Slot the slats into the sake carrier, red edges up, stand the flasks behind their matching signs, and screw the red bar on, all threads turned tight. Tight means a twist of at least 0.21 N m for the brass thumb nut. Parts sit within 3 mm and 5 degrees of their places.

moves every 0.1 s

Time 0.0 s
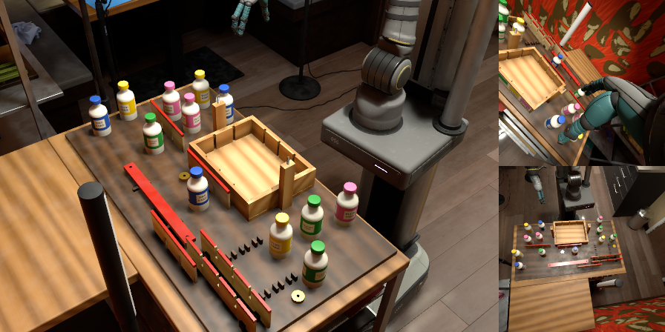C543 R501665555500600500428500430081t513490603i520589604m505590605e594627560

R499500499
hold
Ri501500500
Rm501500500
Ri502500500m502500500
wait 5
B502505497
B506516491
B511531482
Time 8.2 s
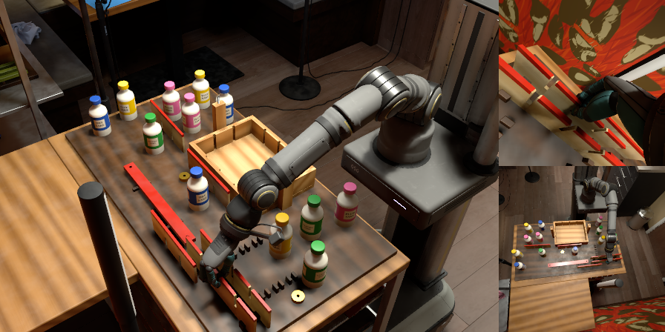C543 R485730407500600500419500441001t513532605i521546605m506546605e565655466

R500481501
R500462502
R500447506
R502441519e515473514
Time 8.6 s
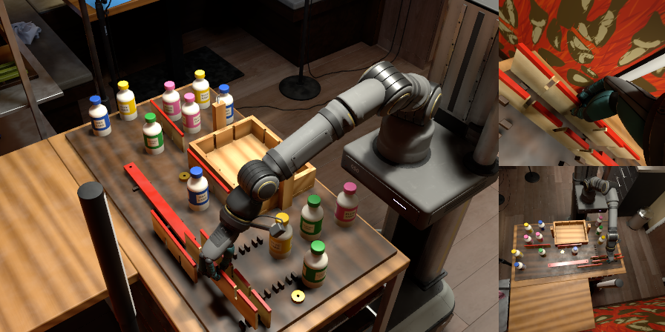C543 R485721407500600500419500441001t513532605i521546605m506547605e567652468

R504442534e518466522
R505450551e520461531
R507457562
R507463569
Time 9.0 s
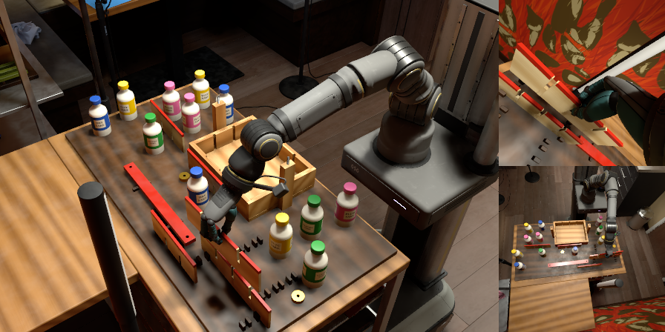C543 R486705419500600500419499441001t513532605i521546605m506547605e572641476

R508467573501500500500
R508472575
R509477577
R509483578
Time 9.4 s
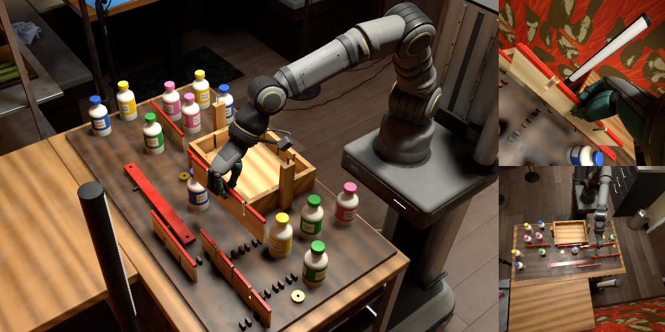C543 R489696441499600500419499441001t513532605i521546605m506547605e578631489

R509488579
R509491580
R509492580
R509493580t501505498i499497499
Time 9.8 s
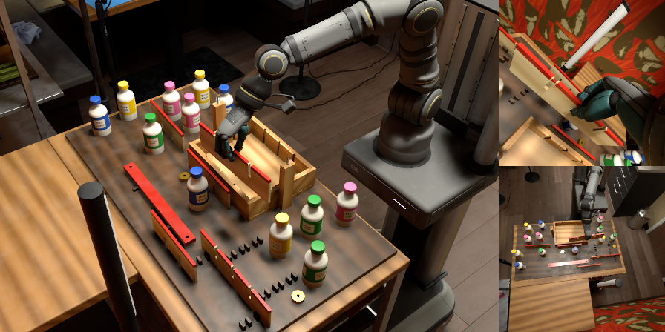C543 R491693465499600500419499441001t513532605i521546605m506547605e585626502

R508495578
R508501572
R506511562
R505530544t501505499
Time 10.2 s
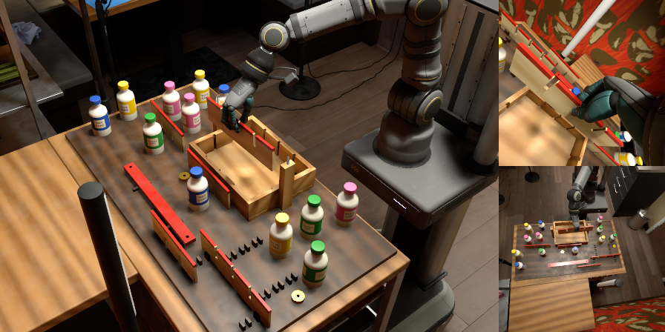C543 R494692485499600500419500441001t513532604i520546605m506547605e589625509

R502546527t501504499
R501551514i499498500
R500546506
R500531503
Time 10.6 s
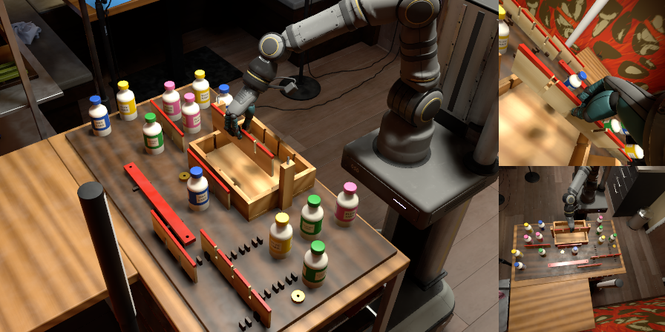C543 R495706495500600500420500441002t513532604i520546606m506546605e585626507

hold
hold
hold
hold
